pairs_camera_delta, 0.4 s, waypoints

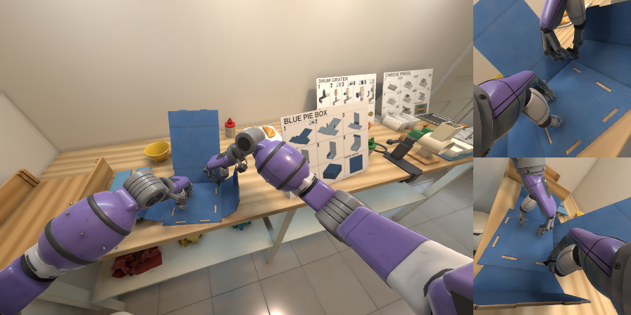R -64 89 592, 1 76 65, -96 -18 22, 9, tips 13 45 122, 20 56 123, 4 83 125, -13 84 122. L -183 154 570, 0 76 65, -12 65 -75, 41, tips 15 -19 125, 21 -75 125, 4 -76 125, -12 -76 121. Base. Camera 508, 0 -76 -66

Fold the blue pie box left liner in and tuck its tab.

R: position x=-3 y=+24 z=+4 rotation rx=-0.4 ry=-0.7 rz=-1.1 grip=-9 thumb thumb_x=+7 thumb_y=+17 thumb_z=-8 index index_x=+0 index_y=-15 index_z=-7 middle middle_x=+0 middle_y=+0 middle_z=+0 ring ring_x=+0 ring_y=+0 ring_z=+0 | L: position x=-2 y=+17 z=+9 rotation rx=-2.5 ry=-0.5 rz=+0.3 grip=+6 thumb thumb_x=+0 thumb_y=+0 thumb_z=+0 index index_x=+1 index_y=-9 index_z=+1 middle middle_x=+0 middle_y=-1 middle_z=+1 ring ring_x=+0 ring_y=+0 ring_z=+0 | base forward=+0 left=+0 turn_left=+0.0
